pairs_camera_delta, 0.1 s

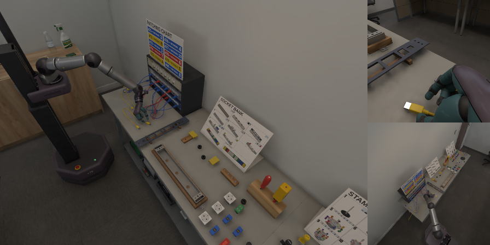R -286 -21 1475, 51 78 36, -49 60 -63, 13, tips 15 27 124, 15 67 125, 6 43 74, -10 40 66, -22 39 59. Base. Camera 1842, 2 -71 -70

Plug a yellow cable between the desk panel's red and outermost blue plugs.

position x=+10 y=+17 z=+9 rotation rx=-0.2 ry=+1.0 rz=+0.4 grip=+1 thumb thumb_x=+0 thumb_y=-1 thumb_z=+0 index index_x=+0 index_y=+0 index_z=+0 middle middle_x=+0 middle_y=+0 middle_z=+0 ring ring_x=+0 ring_y=+0 ring_z=+0 little little_x=+0 little_y=+0 little_z=-1
